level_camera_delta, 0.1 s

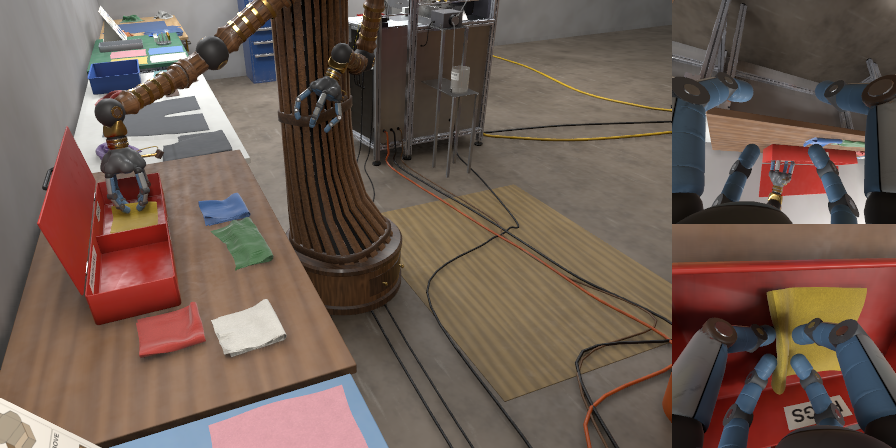R -650 711 1355, 8 98 -20, -43 -15 -89, 33, tips 0 -27 179, 26 0 178, 0 26 179, -26 0 178. L -111 640 1874, -43 81 -41, 90 42 -12, 99, tips 0 60 179, 59 0 179, 0 -59 179, -60 0 179. Base. Camera 1599, -2 51 86, 100 3 0

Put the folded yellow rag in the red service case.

R500501502504500501508t500498500i502500500m500503500r497500500 L500500500500500500501t500500500i500500500m500500500r499500500
